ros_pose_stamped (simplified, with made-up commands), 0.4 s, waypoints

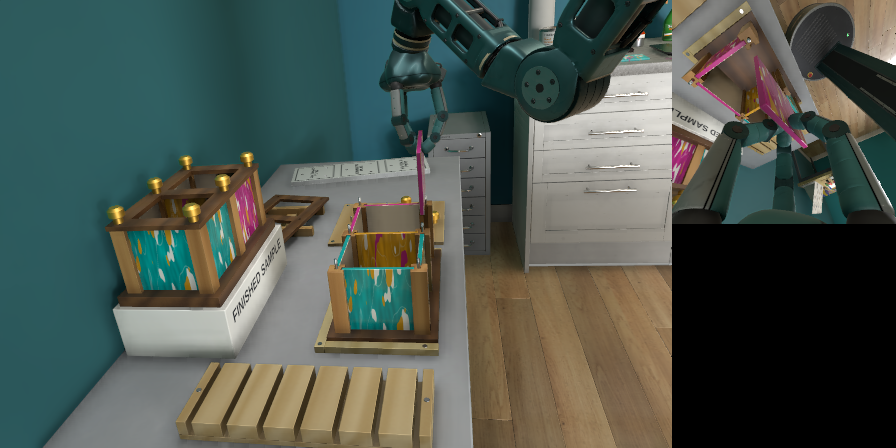R 443 213 260, -32 6 -95, -94 -18 30, 2, tips 0 -7 150, 13 7 152, -5 3 151. Base. Camera -408 473 525, 91 -12 -40, -18 -98 -11
pose: {position: {x: 0.4431, y: 0.2133, z: 0.2604}, orientation: {x: 0.753, y: -0.637, z: -0.145, w: 0.079}}
gripper: {position: 0.0018}
thumb: {thumb_x: 0.0000, thumb_y: -0.0068, thumb_z: 0.1499}
index: {index_x: 0.0126, index_y: 0.0073, index_z: 0.1520}
middle: {middle_x: -0.0054, middle_y: 0.0031, middle_z: 0.1515}
base: {forward: 0.0000, left: 0.0000, turn_left: 0.000}

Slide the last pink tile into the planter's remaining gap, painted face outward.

pose: {position: {x: 0.4553, y: 0.2094, z: 0.2508}, orientation: {x: 0.753, y: -0.637, z: -0.145, w: 0.079}}
gripper: {position: 0.0137}
thumb: {thumb_x: 0.0000, thumb_y: 0.0096, thumb_z: 0.1394}
index: {index_x: -0.0135, index_y: -0.0072, index_z: 0.1335}
middle: {middle_x: 0.0180, middle_y: -0.0105, middle_z: 0.1322}
